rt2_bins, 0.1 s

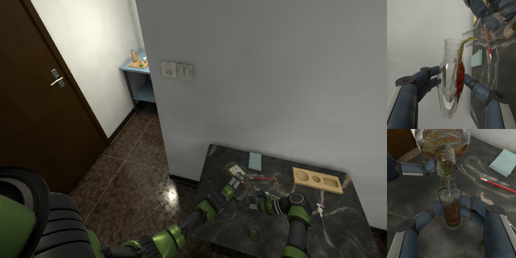R 530 -177 95, 48 46 -75, 72 -69 4, 30, tips 0 -25 144, 12 23 146, -12 22 146. L 593 -100 150, 88 -48 -1, -1 -1 -100, 36, tips 0 27 144, 12 -27 147, -12 -27 147. Base. Camera 111 21 982, 66 19 -72, 27 -96 0

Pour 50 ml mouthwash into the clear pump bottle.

0 128 128 128 128 128 128 223 128 128 128 128 128 128 128 128 128 128 128 128 128 128 128 210 128 128 128 128 128 128 128 128 128 128 128 128
